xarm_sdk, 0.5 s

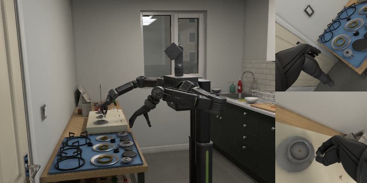R 580 -439 149, 0 0 -100, 76 -64 0, 4, tips 12 30 104, 20 44 105, 5 50 105, -8 35 48, -19 35 44. L 414 397 259, 0 0 -100, -97 25 0, 81, tips 13 10 103, 18 -89 104, 3 -90 105, -11 -90 102, -24 -88 86. Base. Camera 629 1589 609, -17 -98 -14, -98 17 -3
right.set_servo_cartesian([579.8, -438.6, 148.7, 179.8, 0.2, 49.9])
right.set_gripper_position(45)
right.move_thumb(12.2, 29.9, 104.1)
right.move_index(19.9, 43.9, 104.8)
right.move_middle(5.0, 49.5, 104.6)
right.move_ring(-8.4, 35.3, 48.1)
right.move_little(-18.6, 34.9, 43.8)
left.set_servo_cartesian([413.8, 396.7, 258.9, -179.8, -0.2, -104.4])
left.set_gripper_position(850)
left.move_thumb(12.7, 10.3, 103.3)
left.move_index(17.7, -89.0, 104.3)
left.move_middle(3.3, -89.5, 105.2)
left.move_ring(-10.5, -90.1, 102.1)
left.move_little(-23.7, -87.9, 85.7)
base.move(0.0, 0.0, 0.0)

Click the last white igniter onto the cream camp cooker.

right.set_servo_cartesian([573.1, -439.8, 143.3, 180.6, 0.8, 49.2])
right.set_gripper_position(0)
right.move_thumb(12.1, 34.3, 102.9)
right.move_index(19.3, 42.7, 104.6)
right.move_middle(4.9, 46.3, 103.3)
right.move_ring(-8.5, 35.7, 48.0)
right.move_little(-18.3, 34.9, 43.9)
left.set_servo_cartesian([413.8, 396.6, 258.9, -179.8, -0.2, -104.4])
base.move(-0.1, 0.1, 0.0)
